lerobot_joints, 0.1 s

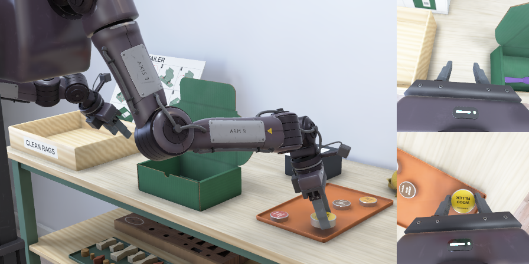R joints 4 23 9 76 -27 -70 76, 487 -460 35, 15 -26 -95, -86 -52 0, 57. L joints -21 39 -25 121 11 -51 37, 436 209 134, 67 0 -74, 0 -100 0, 50. Torso joints 932. Base. Camera -669 -1228 631, 68 68 -27, 70 -71 -4
{"right_j1.pos": 3.9, "right_j2.pos": 23.5, "right_j3.pos": 8.6, "right_j4.pos": 76.1, "right_j5.pos": -26.7, "right_j6.pos": -70.1, "right_j7.pos": 76.5, "right_grip.pos": 52, "left_j1.pos": -21.4, "left_j2.pos": 39.3, "left_j3.pos": -24.6, "left_j4.pos": 121.4, "left_j5.pos": 10.6, "left_j6.pos": -51.3, "left_j7.pos": 36.8, "left_grip.pos": 46, "t1.pos": 931.8, "forward.pos": 0.0, "left.pos": 0.0, "turn_left.pos": 0.0}

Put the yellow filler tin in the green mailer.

{"right_j1.pos": 2.7, "right_j2.pos": 21.9, "right_j3.pos": 12.4, "right_j4.pos": 81.0, "right_j5.pos": -29.5, "right_j6.pos": -74.2, "right_j7.pos": 76.2, "right_grip.pos": 48, "left_j1.pos": -21.4, "left_j2.pos": 39.3, "left_j3.pos": -24.6, "left_j4.pos": 121.4, "left_j5.pos": 10.7, "left_j6.pos": -51.3, "left_j7.pos": 36.7, "left_grip.pos": 46, "t1.pos": 931.8, "forward.pos": -0.1, "left.pos": -0.1, "turn_left.pos": 0.0}
